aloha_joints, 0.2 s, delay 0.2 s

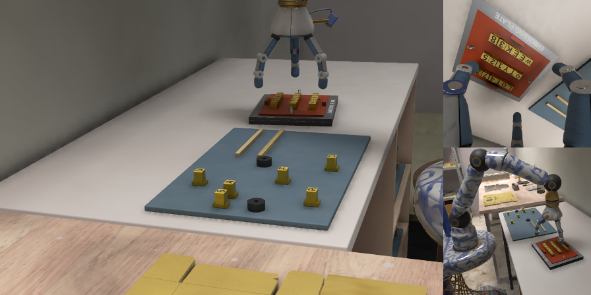R joints 25 26 0 90 1 64 -125, 502 -206 85, 1 2 -100, -16 99 2, 135, tips 0 -78 146, 63 36 146, -65 37 147. Torso joints 461. Base. Camera 165 1185 395, 32 -90 -31, -94 -33 -3
[0.444, 0.461, -0.002, 1.567, 0.023, 1.117, -2.184, 0.95, 0.000, -0.078, 0.146, 0.063, 0.036, 0.146, -0.065, 0.037, 0.147, 0.461, 0.000, 0.000, 0.000]

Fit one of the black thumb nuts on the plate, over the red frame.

[0.259, 0.325, 0.067, 1.773, -0.009, 1.047, -1.976, 0.73, 0.000, -0.065, 0.147, 0.046, 0.027, 0.147, -0.048, 0.028, 0.147, 0.461, 0.000, 0.000, 0.000]
